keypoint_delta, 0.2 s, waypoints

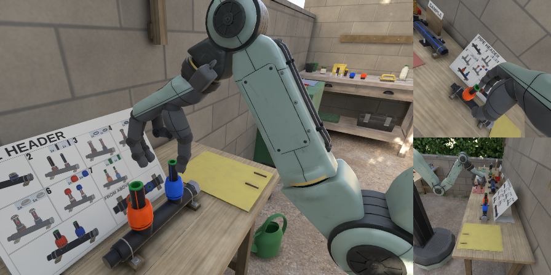R -79 213 345, 0 100 0, -93 0 36, 55, tips 19 19 149, 31 93 150, 8 93 150, -13 48 79. Base. Camera 475, 1 43 90, 100 -2 0

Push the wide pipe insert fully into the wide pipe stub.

done
